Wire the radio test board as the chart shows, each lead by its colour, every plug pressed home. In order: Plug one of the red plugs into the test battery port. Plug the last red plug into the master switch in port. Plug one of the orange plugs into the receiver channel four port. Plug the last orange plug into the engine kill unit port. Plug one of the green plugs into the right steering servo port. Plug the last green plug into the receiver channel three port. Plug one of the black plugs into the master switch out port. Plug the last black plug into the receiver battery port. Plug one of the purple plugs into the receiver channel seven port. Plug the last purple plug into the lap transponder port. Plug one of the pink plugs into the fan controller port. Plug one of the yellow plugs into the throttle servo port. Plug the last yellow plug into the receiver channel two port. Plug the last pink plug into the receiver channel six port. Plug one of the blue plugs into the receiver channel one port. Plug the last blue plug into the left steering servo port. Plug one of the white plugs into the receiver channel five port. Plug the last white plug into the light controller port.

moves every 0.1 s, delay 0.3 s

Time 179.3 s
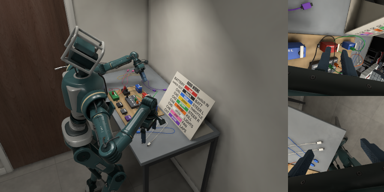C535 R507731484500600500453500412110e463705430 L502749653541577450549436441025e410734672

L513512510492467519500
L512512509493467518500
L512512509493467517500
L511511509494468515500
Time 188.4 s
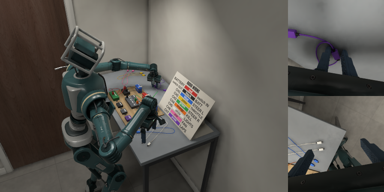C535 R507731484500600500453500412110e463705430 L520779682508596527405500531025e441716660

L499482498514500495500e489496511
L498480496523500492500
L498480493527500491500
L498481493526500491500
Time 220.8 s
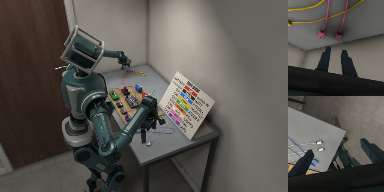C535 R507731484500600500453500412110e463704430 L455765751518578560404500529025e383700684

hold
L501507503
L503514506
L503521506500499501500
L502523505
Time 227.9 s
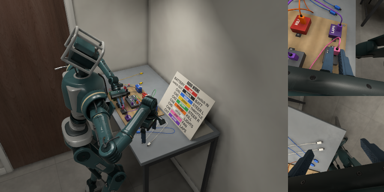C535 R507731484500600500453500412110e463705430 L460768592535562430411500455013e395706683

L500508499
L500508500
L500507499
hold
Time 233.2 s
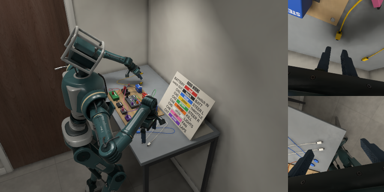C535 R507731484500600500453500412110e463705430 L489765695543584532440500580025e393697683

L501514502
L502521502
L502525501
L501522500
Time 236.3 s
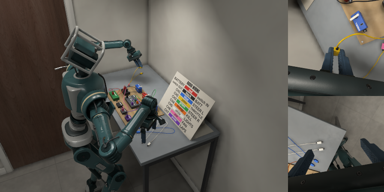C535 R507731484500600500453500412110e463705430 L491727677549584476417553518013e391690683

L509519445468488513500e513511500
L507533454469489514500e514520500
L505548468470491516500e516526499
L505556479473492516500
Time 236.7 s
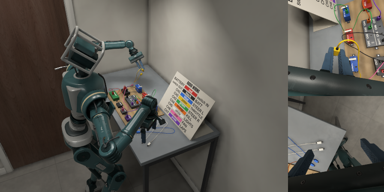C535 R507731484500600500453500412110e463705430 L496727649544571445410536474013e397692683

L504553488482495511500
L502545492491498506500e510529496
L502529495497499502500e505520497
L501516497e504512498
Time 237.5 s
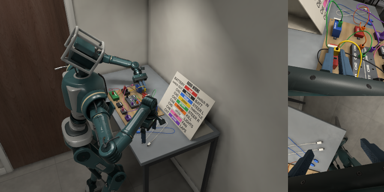C535 R507731484500600500453500412110e463705430 L499757637538553424410500456013e405711681

hold
hold
hold
hold
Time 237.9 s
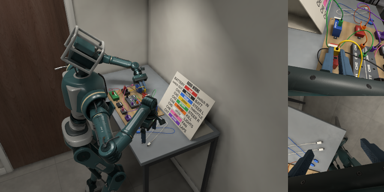C535 R507731484500600500453500412110e463705430 L499758637538553424410501455013e405710681

hold
hold
hold
hold
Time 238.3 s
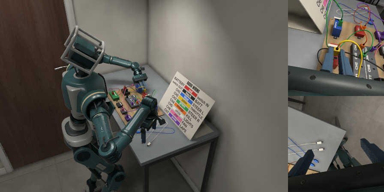C535 R507731484500600500453500412110e463705430 L499757637538553424410501455013e405710681

hold
hold
hold
hold
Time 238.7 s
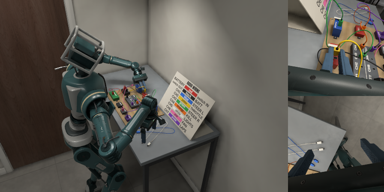C535 R507731484500600500453500412110e463705430 L499757637538553424410501455013e405710681

hold
hold
hold
hold
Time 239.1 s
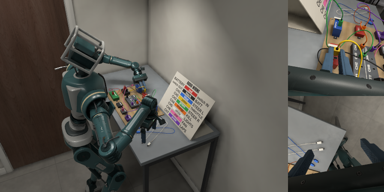C535 R507731484500600500453500412110e463705430 L499757637538553424410501455013e405710681

hold
hold
hold
hold
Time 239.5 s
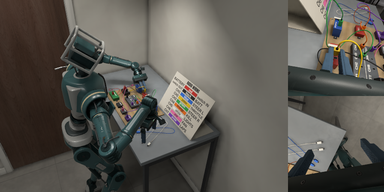C535 R507731484500600500453500412110e463705430 L499757637538553424410501455013e405710681

hold
hold
hold
hold
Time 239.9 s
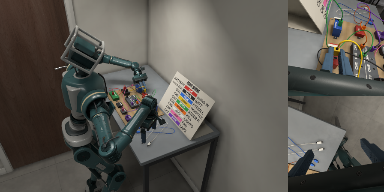C535 R507731484500600500453500412110e463705430 L499757637538553424410501455013e405710681

hold
hold
hold
hold
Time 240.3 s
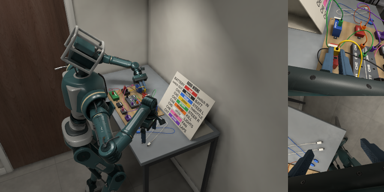C535 R507731484500600500453500412110e463705430 L499757637538553424410501455013e405710681

hold
hold
hold
hold
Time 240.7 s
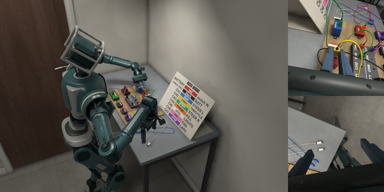C535 R507731484500600500453500412110e463705430 L499757637538553424410501455013e405710681

hold
hold
hold
hold
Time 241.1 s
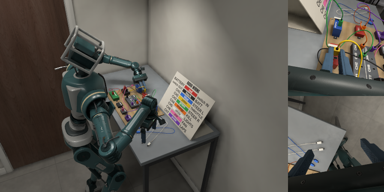C535 R507731484500600500453500412110e463705430 L499757637538553424410501455013e405710681

hold
L499501500
L497505499499500501500
L496508498
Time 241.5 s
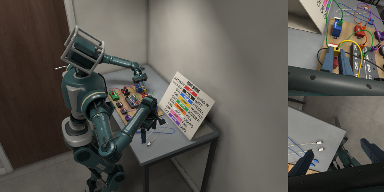C535 R507731484500600500453500412110e463705430 L499757637538553424410501455013e405710681

L497508499
L498507500
L500507500
L500508499
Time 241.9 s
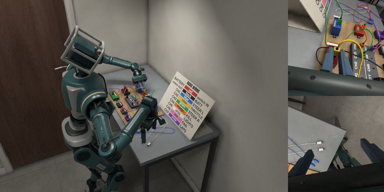C535 R507731484500600500453500412110e463705430 L498760636538553424411499455013e405712681

L500508499
L500509499
L500509499
L500510499
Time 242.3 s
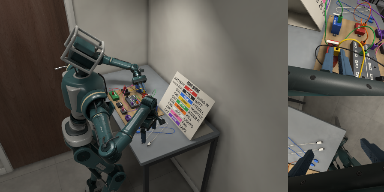C535 R507731484500600500453500412110e463705430 L498761637538552424411500455013e405713681

L500509499
L500509499
L500510499
L500511499
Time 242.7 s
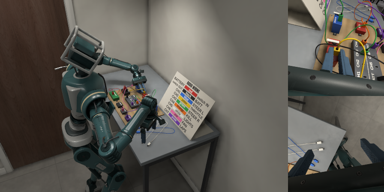C535 R507731484500600500453500412110e463705430 L498763637538552423411500455013e405713681

hold
hold
L500502500501500501500
L500503499
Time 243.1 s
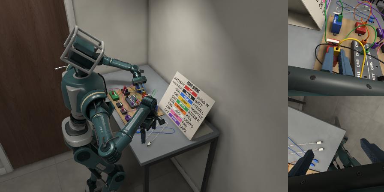C535 R506731484500600500453500412110e463705430 L498763637538551423410500456013e405714680

L500503499501499502500
hold
hold
L500500500500500500500
hold
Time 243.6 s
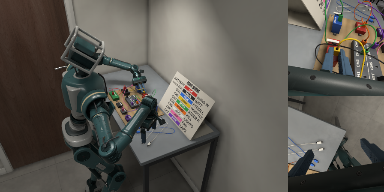C535 R507731484500600500453500412110e463705430 L498763637538552424411500455013e405713681

hold
hold
L500500500500500500512
hold
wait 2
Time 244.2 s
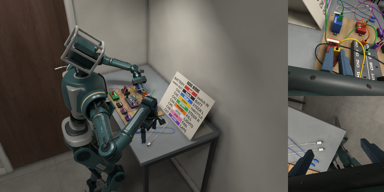C535 R507731484500600500453500412110e463705430 L498763637539552424411500455018e404713681

hold
L498500505
L494498512
L489489523501501501500
L485478532502501500500
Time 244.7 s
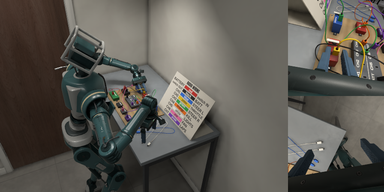C535 R507731484500600500453500412110e463705430 L497763637539552424411500455025e404713681

L489471538510505498500
L494473538521510497500
L499480540530514496500
L499491542533515497500e510476500
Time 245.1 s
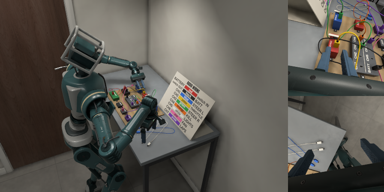C535 R507731484500600500453500412110e463705430 L492757648538555425410501456025e399709682

L499497545534514498500e509476498
L499499545534514498500
L499499545534514498500
L499499545534513499500
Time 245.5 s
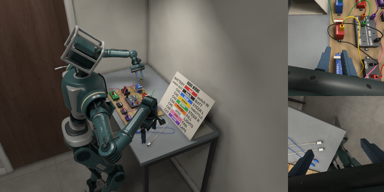C535 R507731484500600500453500412110e463705430 L491749668527584453404521482025e402699682

L498499545535511500500
L499499545535511500500
L499499545535510500500
L499500545535509500500e498492500
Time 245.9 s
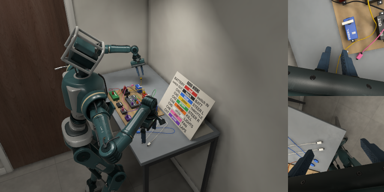C535 R507731484500600500453500412110e464705430 L490749685523597489403524509025e403693682

L499505541533508501500
L500512536531507501500
L501516525523505500500
L502515512513503500500
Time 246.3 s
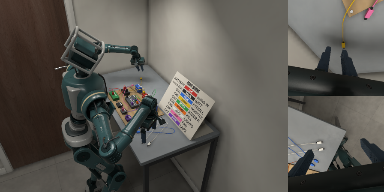C535 R507731484500600500453500412110e463705430 L489748704523591535406512532025e402691682

L501510504506501500500
hold
L500501500
hold
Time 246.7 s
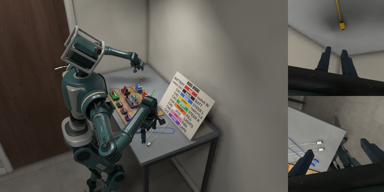C535 R507731484500600500453500412110e463705430 L489755713525577558408500540025e403693682

hold
L500505501500496500500
L499512502499491500500
L500523504499484500500
L499532505499476500500
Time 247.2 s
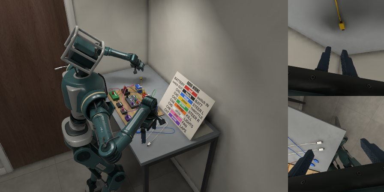C535 R507731484500600500453500412110e463705430 L489756713524577559407500538025e404694682

L499536504499474500500e536516488
L499533503500476500500e534517486
L500527502500483500500e526515488
L500521501
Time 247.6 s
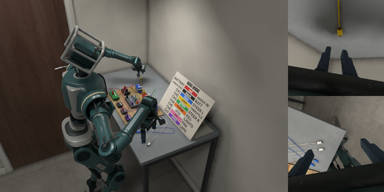C535 R507731484500600500453500412110e463705430 L489766715508578562401500512025e416699678

L500513501500499500500
L500507500500500500475
L500503500
L500501500
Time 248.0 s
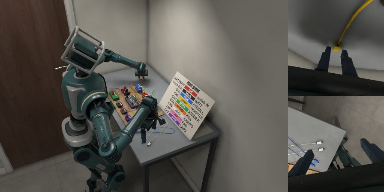C535 R507731484500600500453500412110e463705430 L489777716495579562400500493025e423704675

hold
hold
hold
L500493498
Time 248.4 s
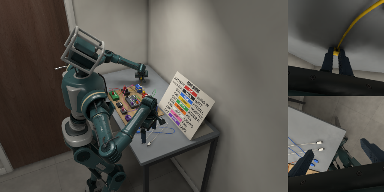C535 R507731484500600500453500412110e463705430 L489778716495578562400500493013e423705675

L500483496498500500500
L500468491492500498500
L499457484486499497500
L498450476480499496500e480475508
L498449470476499495500e481476506
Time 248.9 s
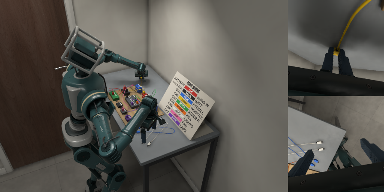C535 R507731484500600500453500412110e463705430 L489771714496581558400501493013e420701676

L498452463475498494500
L499457456474498494500
L500464451474497495500
L502472445475497495500
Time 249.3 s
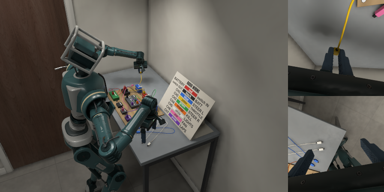C535 R507731484500600500453500412110e463705430 L488752704502594534401506491013e412692679

L502481442475496495500e493498502
L502487439475496494500
L501492438475495494500
L498497438475495495500
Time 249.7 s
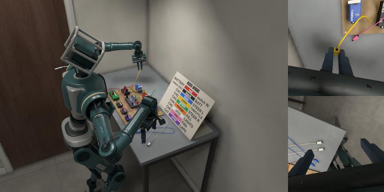C535 R507731484500600500453500412110e463705430 L489737679512599494402510482013e408690680

L493499438475494496500
L486501439476494496500
L478508444476493496500
L473517451476493496500e463517505
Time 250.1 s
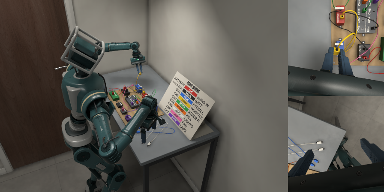C535 R507731484500600500453500412110e463705430 L489735653521590462405510472013e403695682

L478534463477493497500e468521502
L487548475480494498500e479523500
L495551484486495499500
L500543490492497500500
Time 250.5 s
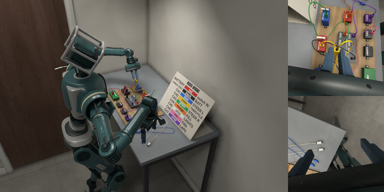C535 R507731484500600500453500412110e463705430 L480742633531572438409505460013e389702684

L501530494497499500500
L501517497
L500507499
L500502500
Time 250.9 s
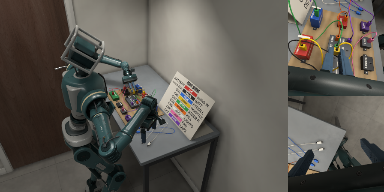C535 R507731484500600500453500412110e463704430 L479761628535562430410500455013e388710683

hold
hold
L499502500
L497506500499499500500
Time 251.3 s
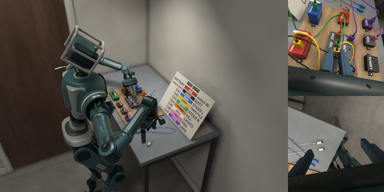C535 R507731484500600500453500412110e463704430 L479762627535562430411500455013e389711683

L496509501
L497508501
L499506500
L500506500
L500506500
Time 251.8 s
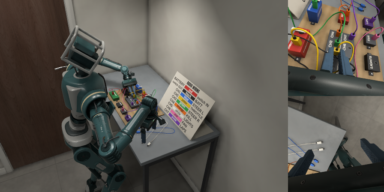C535 R507731484500600500453500412110e463704430 L478765628536561430411500455013e388712683

L500507500
L500508500500500500500
L500508500
L500508500
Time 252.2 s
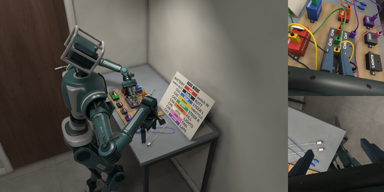C535 R507731484500600500453500412110e463704430 L478767628536561429411500455013e388713683

L500509500
L500507500
L500508500
hold
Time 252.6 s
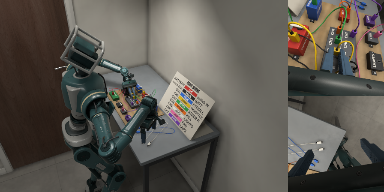C535 R507731484500600500453500412110e463704430 L478768628536561429411500455013e388713683

hold
L500501500
hold
hold
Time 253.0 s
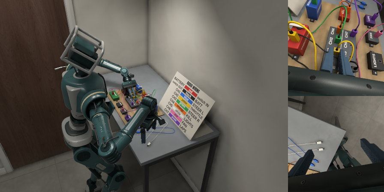C535 R507731484500600500453500412110e463704430 L478768628536560429411500455013e388714683

hold
hold
L500501500500500500512
hold
hold
